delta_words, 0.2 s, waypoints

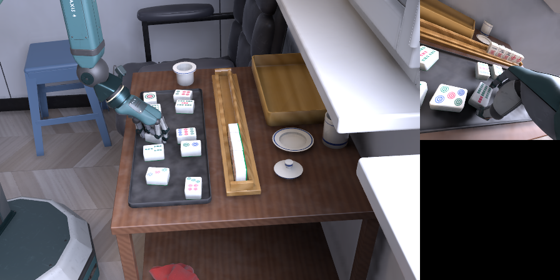R -169 754 1055, 10 98 19, 90 0 -44, 32, tips 15 13 125, 15 76 126, 7 43 67. Camera 779, -2 59 81, 100 3 0

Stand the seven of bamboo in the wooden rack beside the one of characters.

R down 2 away 4 tipaway 12 cw 16 tipright 8 close 15t501505500i501494499m500500500
